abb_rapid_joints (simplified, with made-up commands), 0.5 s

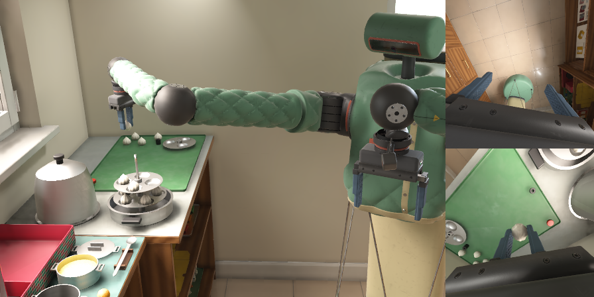R joints 104 25 82 98 -103 -90 -35, 294 -942 219, 0 0 -100, 100 3 0, 30. L joints 112 43 -91 110 110 -97 69, 686 132 322, 0 0 -100, 0 -100 0, 110. Torso joints 528. Base. Camera 1647 388 830, -77 -52 -36, -54 84 -5
T_ROB_R: MoveAbsJ [104.5,24.9,81.8,97.8,-102.7,-90.2,-35.2], v10, fine, tool0;
T_ROB_R: g_MoveTo 30.0;
T_ROB_L: MoveAbsJ [112.4,42.6,-91.1,109.9,110.1,-97.3,68.5], v10, fine, tool0;
T_ROB_L: g_MoveTo 110.0;
Set_torso [528.4];
Set_base [0.0,0.0,0.0];

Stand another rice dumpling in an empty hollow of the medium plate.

T_ROB_R: MoveAbsJ [103.2,17.1,80.5,103.3,-102.9,-92.5,-20.6], v200, fine, tool0;
T_ROB_R: g_MoveTo 28.9;
T_ROB_L: MoveAbsJ [112.4,42.6,-91.1,110.0,110.0,-97.2,68.6], v10, fine, tool0;
Set_torso [529.3];
Set_base [0.0,-0.1,0.0];
